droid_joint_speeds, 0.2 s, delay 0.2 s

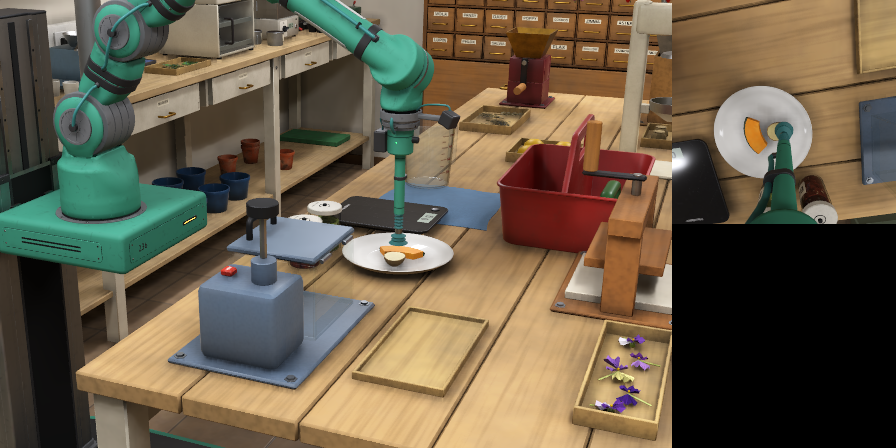R joints -2 28 13 80 -19 69 -17, 662 27 54, 1 0 -100, 0 -100 0, 40. Torso joints 530. Camera 1154 -1427 612, -37 87 -32, 92 39 0

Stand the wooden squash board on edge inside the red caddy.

[0.28, 0.44, -0.16, -0.52, -0.09, 0.23, -0.35, 0.00, 0.000]
